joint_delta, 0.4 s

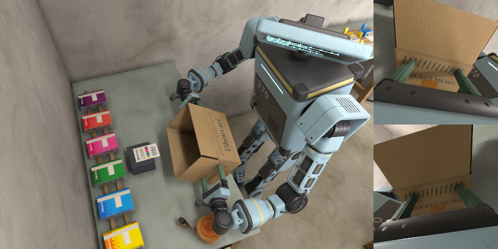R joints 17 36 -20 102 121 -65 -28, 371 -126 156, 3 100 -5, 55 -6 -84, 100. L joints 28 21 -3 82 109 -102 -25, 405 174 158, -19 -98 -5, -54 6 84, 100. Torso joints 502. Base. Camera 708 652 1211, -22 -57 -79, -95 32 3

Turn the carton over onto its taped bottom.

R562491479480421438334500 L495527478552452519295500 B500500500
